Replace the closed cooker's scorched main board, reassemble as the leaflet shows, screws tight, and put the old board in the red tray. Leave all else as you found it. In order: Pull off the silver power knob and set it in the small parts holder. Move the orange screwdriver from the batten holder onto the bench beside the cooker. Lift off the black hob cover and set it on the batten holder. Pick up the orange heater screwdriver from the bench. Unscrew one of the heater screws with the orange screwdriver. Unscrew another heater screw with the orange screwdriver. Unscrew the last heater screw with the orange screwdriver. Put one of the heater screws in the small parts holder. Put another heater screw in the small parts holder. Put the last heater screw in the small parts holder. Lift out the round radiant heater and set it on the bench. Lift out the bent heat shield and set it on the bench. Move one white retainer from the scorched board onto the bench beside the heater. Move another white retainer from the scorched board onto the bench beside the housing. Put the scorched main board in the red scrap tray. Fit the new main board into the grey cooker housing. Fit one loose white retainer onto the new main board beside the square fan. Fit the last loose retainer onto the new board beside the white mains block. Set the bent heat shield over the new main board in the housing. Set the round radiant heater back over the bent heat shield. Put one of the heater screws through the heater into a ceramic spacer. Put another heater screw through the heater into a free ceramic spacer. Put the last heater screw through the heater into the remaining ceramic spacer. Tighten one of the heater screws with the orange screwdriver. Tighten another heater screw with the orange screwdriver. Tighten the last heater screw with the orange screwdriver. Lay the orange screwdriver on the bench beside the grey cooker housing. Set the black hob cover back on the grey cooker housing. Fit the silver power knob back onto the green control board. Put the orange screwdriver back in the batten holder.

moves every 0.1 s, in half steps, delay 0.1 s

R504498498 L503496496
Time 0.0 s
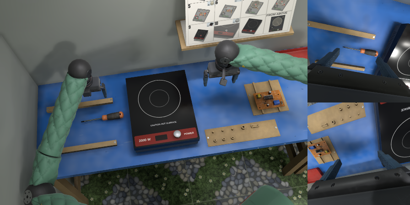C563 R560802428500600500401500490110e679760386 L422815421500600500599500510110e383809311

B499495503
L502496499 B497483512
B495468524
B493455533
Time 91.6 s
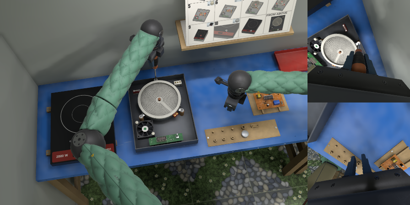C563 R574825410500600500544500590017e698766392 L491803457500600500552500585029e437758342

L501494497500590500500
L500494500500602500500
L502498499500602500500
L502498499500602500500e509484513
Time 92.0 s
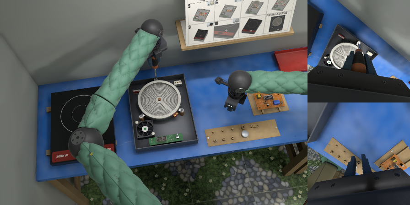C563 R574825410500600500544500590017e699766392 L491803457500600500590500543029e436755342

L501496497500602500500
L501494497500602500500
L501496497500602500500
L501496497500602500500e512488514
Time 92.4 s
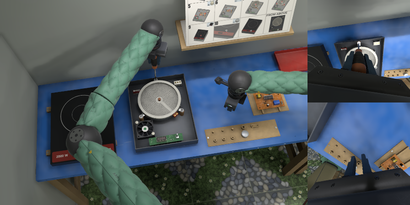C563 R574825410500600500544500590017e698766392 L491803457500600500595500470029e435752342

L503496496500600500500
L503496496500600500500
L503498496500602500500e511490512
L501498497500604500500
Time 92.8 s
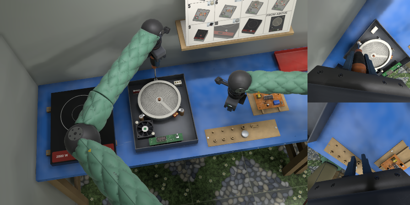C563 R574825410500600500544500590017e699766392 L492803457500600500550500413029e435749343

L500494496500602500500
L500496496500602500500
L500498496500596500500e513496512
L500506496500560500500
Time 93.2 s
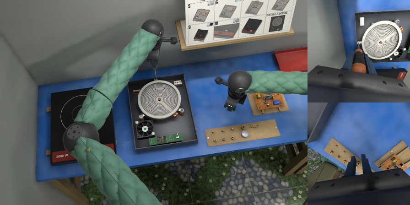C563 R574825410500600500544500590017e699766392 L492803457500600500478500403029e434746343

L501510497
L501510497500486500500
L499504498500462500500
L499504498500434500500e516516510
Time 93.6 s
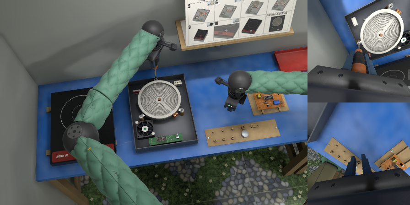C563 R574825410500600500544500590017e698766392 L492804457500600500456500410029e434746343

L499504498500410500500
L497504499500398500500e516518510
L497504499500394500500
L497504499500394500500
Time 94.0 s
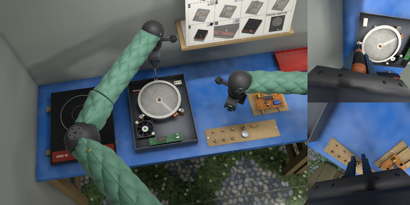C563 R574825410500600500544500590017e698766392 L492804457500600500512500401029e435748343

L499504498500396500500e516518510
L498504496500396500500
L498504496500394500500
L498504496500394500500
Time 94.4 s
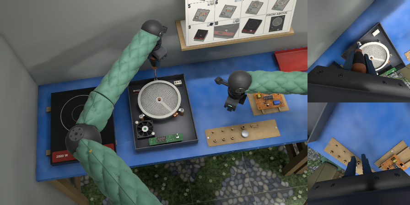C563 R574825410500600500544500590017e698766392 L492804457500600500576500435029e435751343

L498504496500396500500e517522507
L498504496500394500500
L498504496502396499500e515518508
L497504495502396499500
